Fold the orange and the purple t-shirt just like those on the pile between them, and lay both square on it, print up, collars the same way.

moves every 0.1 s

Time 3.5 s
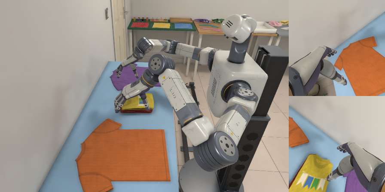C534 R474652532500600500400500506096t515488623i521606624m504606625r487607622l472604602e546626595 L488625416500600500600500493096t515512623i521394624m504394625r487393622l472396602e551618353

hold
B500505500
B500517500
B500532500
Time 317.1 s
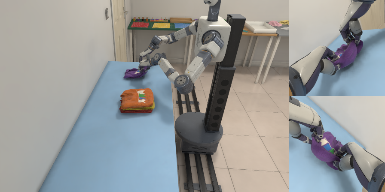C534 R499687653500599487402498483005t516539623i521559625m504559625r487554622l472556609e564656735 L498687625482595525582529451004t516460623i521441625m504441625r488446622l472444609e559661524

R496483501499497501500r500499500 L495482499499498496500
R495483502499498501500 L494481500499498496500i499509497m500504498r500501500
R495483501499498502500 L495482500499498496500
R495482502498498502500 L494483500500498497500
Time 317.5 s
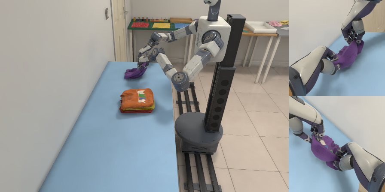C534 R497679653498599486402495479005t516539623i521559625m504559625r487554622l472556609e563653736 L496679624487596523585523453004t516460623i521441625m504441625r488446622l472444609e554657525

R495482501498498501500e496490504 L494483500500498497500t501489496
R495483501499498501500 L494483500499499497500
R495482501499498501500 L494482500499499497500i500510497l501501500
R495482501 L494482500499499497500
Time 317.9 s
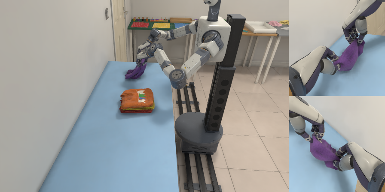C534 R495673654497599484403494477005t516539623i521559626m504559625r487553622l472556609e561650737 L494673624490597522587520454004t515460623i521441625m504441625r488447622l472444609e550653527

R495482501499499501500 L495482500499498497500
R495482501499498501500 L495482500499498497500
R496482501499498501500 L495481500500499498500
R495481501499499501500 L495481500500499498500
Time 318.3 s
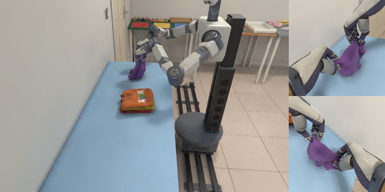C534 R493666654497598482403492475005t516540623i521559626m504559625r487553622l472556609e559647737 L492665624493598521588516456004t515460623i521441626m504441625r488447622l473445609e546649529

R496481501499499501500 L495481500500499497500
R495480501499499501500 L494481500
R496481501499499501500 L495481500499499498500
R495481501499499501500 L495481500499499498500
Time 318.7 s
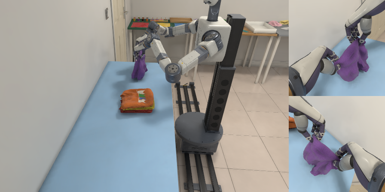C534 R491657654495598481404490474004t516540623i521559626m504559625r487553622l472556609e557643737 L490657624497598520589512457004t515460623i521441626m504441625r488447622l473445609e543645531

R496481501499499501500 L496481500e491486505
R497481501 L497481500500499499500e492486504
R498480500 L497480500500499499500
R498481500 L498481500
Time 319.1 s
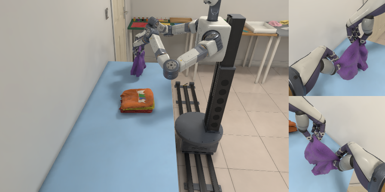C534 R490649655495598480404489473004t516540623i521559626m504559625r487553622l472556609e555640736 L489649624498598520590510458004t515460623i521441626m504441625r488447622l473445609e539640533

R498481500 L498482499499499499500
R498482500 L498482499
R498482501500499499500 L498482500
R499484501 L499483500500500499500
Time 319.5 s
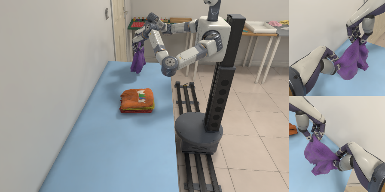C534 R489641655496598480404490473004t516540623i521559626m504559625r487553622l472556609e553636735 L488641624499598519591509459004t515460623i521441626m504441625r488447622l473445609e537636535

R499486500 L499486500
R500488500 L499488500
R500491500e498491501 L500492500
R500494500501501499500e498492501 L500494500500499500500
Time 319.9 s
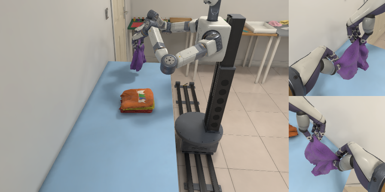C534 R489637655496598480404491473004t516540623i521559626m504559625r487553622l472556609e551633734 L488637624499598519591509459004t515460623i521441626m504441625r488447622l473445609e535633536

R500497500 L500496500
R500498500500500500500
hold
hold
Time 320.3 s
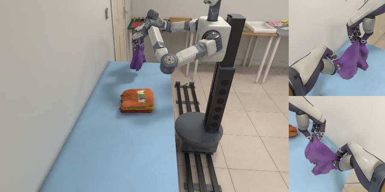C534 R489636655496598481404491473004t516540623i521559626m504559625r487553622l472556609e551632734 L488636624499598519591509459004t515460623i521441626m504441625r488447622l473445609e535633536

hold
hold
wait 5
R502501500 L503501500
R505502500 L505502500
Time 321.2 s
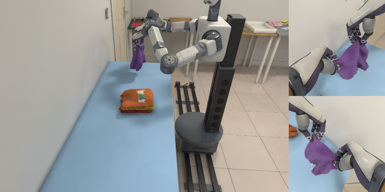C534 R489636655496598481404491473004t516540623i521559626m504559625r487553622l472556609e551632734 L488636624499598519591509459004t515460623i521441626m504441625r488447622l473445609e535633536

R509503500500500499500 L509503499500500499500
R512503500500501499500 L511503499
R515504499500501498500 L514505499499500499500
R517506498500501498500 L516506499499500498500
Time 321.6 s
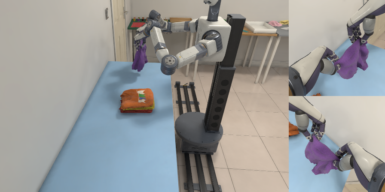C534 R494638655497598481404492474004t516540623i521559626m504559625r487553622l472556609e552633736 L493638624500598519591508459004t515460623i521441626m504441625r488447622l473445609e536634535

R518507498500501498500 L518507499
R518508499500501498500 L518508499500499498500
R518508499500501498500 L518508499500499498500
R518508499500501497500 L517508499500499497500
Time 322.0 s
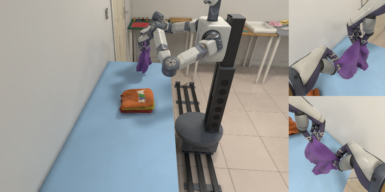C534 R501641654499598481403495475004t516540623i521559626m504559625r487553622l472556609e554635737 L499641623502598519592505460004t515460623i521441626m504441625r488447622l473445609e538636533

R518509499500501497500 L517509499500499497500
R519510499499501497500 L518510498500499497500
R519511499499501497500 L519511499500499497500
R520511499499501497500 L520511499500499496500
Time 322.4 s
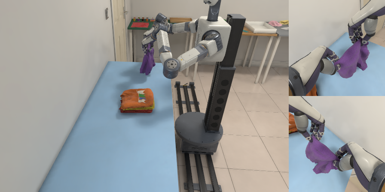C534 R509645653503598480403498477004t516540623i521559626m504559625r487553622l472556609e556637739 L508645623506598519592502462004t515460623i521441626m504441624r488447622l473445609e539639532

R519512499500501497500 L519512499500498496500
R517512499500501496500 L517512499500498496500
R513512499500501496500 L513512499500498496500
R509512500499501496500 L509512499499498497500e503503496
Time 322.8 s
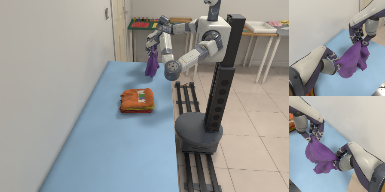C534 R516650653508598479402503479004t516540623i521559626m504559625r487553622l472556609e558640740 L515650622511597519593497464004t515460623i521441625m504441624r488447622l473445609e541641531

R503512500499501496500 L504512499499498496500
R498511500500501496500 L499511500500498496500
R494511500500501496500m501497499 L494511500500498496500
R492511500500501496500 L492511500500498496500
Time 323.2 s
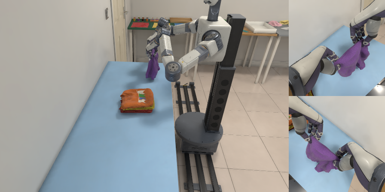C534 R517655653513597479402508480004t516540623i521559626m504559625r487553622l472556609e559642740 L515655622516597519594491467004t515460623i521441625m504441624r488447622l473445609e542643530

R491511501500501496500 L491511501499498496500
R490510501500501496500 L490511501499498496500
R488510501499501497500 L488510501500498497500
R485510501499501497500 L485510500501498497500
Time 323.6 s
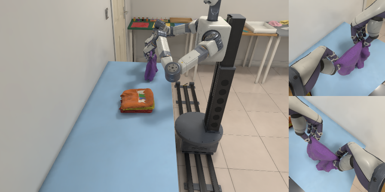C534 R513659653517596478403513481004t516539623i521559626m505559625r487553622l472556609e559643739 L512659623520596519594486470004t515460623i521441625m504441624r488447622l473445609e542644532

R483510501499501497500 L483510500500499497500
R482510501500501497500 L481510501500499497500
R481510502500501497500 L481509501500499497500
R481510502499501497500 L481510501501498497500
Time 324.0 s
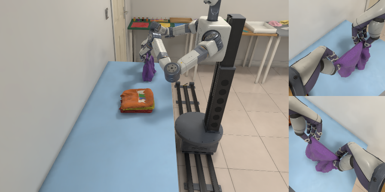C534 R505663654522595477403518483004t516539623i521559626m505559625r487553622l472556609e558644736 L504663623525595520594481471004t515460623i521442625m504442624r488447622l473445609e541645534

R482510501499501497500 L482511501501498497500
R483511501 L483511501500499498500
R483512501500501498500 L483512500500499498500
R484512502499501497500 L484512500500499498500
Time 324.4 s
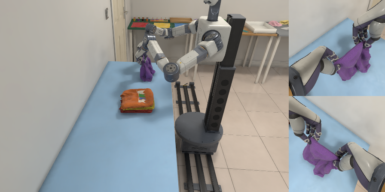C534 R498668654525594476404522484004t516539623i521559625m505559625r487553622l472556609e556646734 L497668624528594521594478473004t515460623i521442625m504442624r488447622l473445609e541647536

R485513501 L485513501500499497500
R485513501500501498500 L485514501
R486514501500501498500m500497499 L486514501500499498500
R486514501500501498500 L486514500500499498500
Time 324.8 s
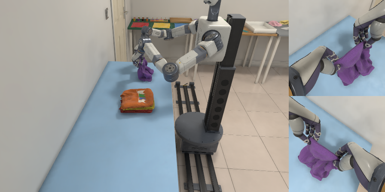C534 R492673655529593475404525485004t516539623i521559625m505559625r487553622l472556609e554647731 L491673624531593521593475474004t515460623i521442625m504442624r488447622l473445609e540648539

R486514501500500498500 L486514500500499497500
R486514501500501497500 L486515501
R486515501499501497500l500499500 L486515501500499498500
R486515501499501497500 L486515500500499497500
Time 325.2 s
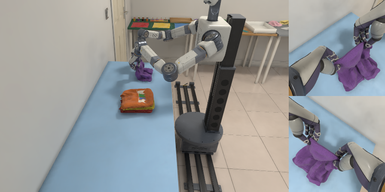C534 R486679655532591474406529485004t516539623i521559625m504558625r487553622l472556609e553648727 L485679624534591521592471475004t515460623i521442625m504442624r488447622l473445609e539649542

R487514501500501498500 L487514500500499497500m500504499
R487514501500501498500e494499492 L487514500500499497500
R487515501500501497500 L487515501500499497500r500501500
R487515501500501497500 L487515501499499497500
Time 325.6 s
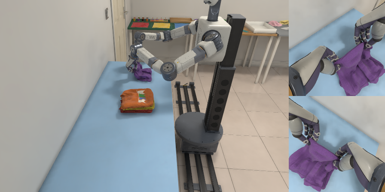C534 R481685655536590474407533486004t516539623i521559625m504558625r487553622l472555609e551649724 L480685625539590522591467476004t515461623i521442625m504442625r488447622l473445609e538650546

R487515501500501497500t501512496 L487515501499499497500
R487514501500501497500 L488515500500499497500
R488513501500501497500 L488514500500499497500
R489512501500500497500i499490497m500496499 L489513500500499497500
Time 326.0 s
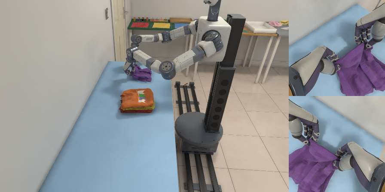C534 R476691656539588473408537487004t516540623i521559625m504558625r487553622l472555609e548649718 L475691625543588522590462477004t515461623i521442625m504442625r488448622l473445609e536650552

R491511501500500497500 L490510501499500497500
R492509501500500497500r500499500 L492509501
R493508500l500499500 L493507500500500498500
R494506500500501499500t501513495 L494506500
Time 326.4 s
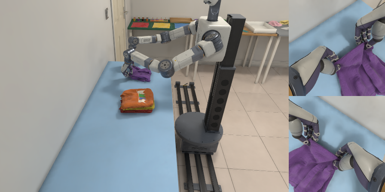C534 R473695656543586473410541487004t516539623i520558626m504558625r487553622l472555609e546649714 L471695625545587521588459477004t515461623i521442625m504442625r488448622l473445609e535650556

R496505500500501499500 L495504500500499499500
R497503501 L497503500
L499502500
R499500500
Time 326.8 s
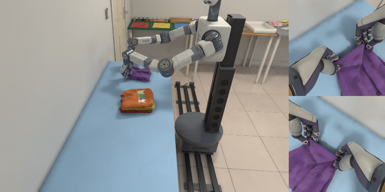C534 R471697656544586472410542488004t516539623i520558626m504558625r487553622l472554609e545649712 L470697625546586522588458478004t515461623i521442625m504442625r488448622l473445609e534650558

hold
hold
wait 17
R500500500500500501500 L500501500500500501500
R499501500500500504500 L499501500501500504500
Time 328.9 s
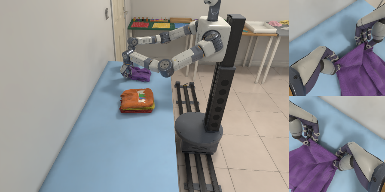C534 R471697656543586473409541488004t516539623i520558626m504558625r487553622l472554609e545649712 L470697625545586522589459478004t515461623i521442625m504442625r488448622l473445609e535650558

R498501501500500506500t500508497i500493497m500498499r500502500l500502501 L498501500501501506500t501492497i499507498m501502499r500498500l499499500
R498501501500499507500t500498500i500500499m500503500r500508500l499507501 L497500500501501507500t501502500i500499499m501497500r500492500l500494500e502501491
R497500500500499507500t499492501i501505500m500506500r500507499l500510500 L497500500500500507500t500509501i500495500m500494501r500490500l499490500
R496500501500499507500t499491501i500505500r500508500 L496500499500500507500t500509501i500494500m500494501
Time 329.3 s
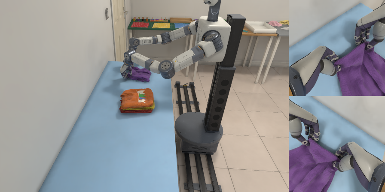C534 R470697656534590473406532487013t515534624i521562625m504562625r487559621l472562609e547650715 L468697625537590522592468477013t515466624i521438625m504438625r488439622l472438609e536651554

R494499501500500507500t499488501i500508500m500506500r500509500l501507500 L494499500501501507500t500511501i500492500m500494500r500492500l500492500
R493500502501500508500t500493500i500505500l500506500 L493499499501501508500t500507500i500495500m500496500r500494500l501494500
R492499501501500508500t500494500i500505500m500506500r500507500l500508500 L492499499500500508500t500506500i500495500m500495500r500493500l501493500
R492499501500500507500t500496500i500504500m500505500r500505500 L492499499500500507500t500504500i500496500m500495500r500494500l500494500
